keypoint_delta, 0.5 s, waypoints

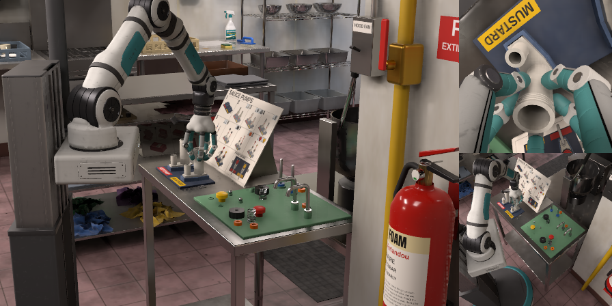R -106 666 2218, -8 99 -6, 89 10 44, 30, tips 0 -23 147, 22 -7 146, 14 19 146, -13 19 147, -21 -7 146. Base. Camera 756, 0 28 96, 100 0 0

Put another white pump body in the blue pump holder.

R499502499496499499505500503t500497500i504499500m502503500r498503500l497499500 B500500500
